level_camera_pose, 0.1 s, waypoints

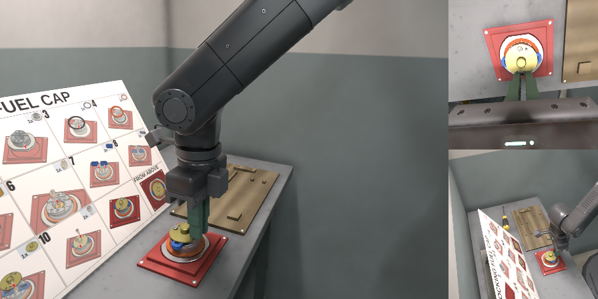R -35 293 398, 0 100 1, 44 0 90, 8. Base. Camera 344, 1 35 94, 100 -2 0
R491573350500600501544500590008 B500500500

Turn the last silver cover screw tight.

R491573349500600500581500559007
